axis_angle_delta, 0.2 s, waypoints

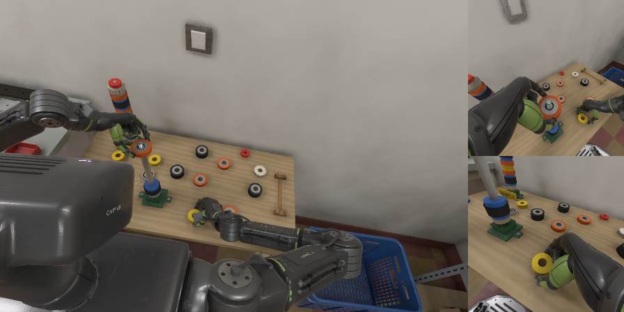R 339 -101 18, -6 50 -87, 99 13 0, 33, tips 15 12 124, 15 77 125, 6 43 74, -10 40 66, -21 39 60. L 391 72 313, -16 -47 -87, -95 31 1, 32, tips 15 -14 124, 15 -78 125, 6 -45 63, -10 -43 56, -22 -42 51. Base. Camera -17 -174 868, 61 -3 -79, 11 -99 13

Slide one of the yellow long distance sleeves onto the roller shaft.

right position: 0.0 0.0 -0.2; rotation: -0.34 -0.62 -0.71 0.1; gripper: 2.8; thumb: 0.1 0.4 0.0; index: 0.0 -0.4 0.0; middle: 0.0 0.0 0.0; ring: 0.0 0.0 0.0; little: 0.0 0.0 0.0
left position: 0.0 0.0 -4.5; rotation: -0.06 -0.10 -0.99 3.3; gripper: 1.7; thumb: 0.1 -1.5 -0.2; index: 0.2 1.5 -0.2; middle: 0.0 0.1 0.0; ring: 0.0 0.0 0.0; little: 0.1 0.1 0.1
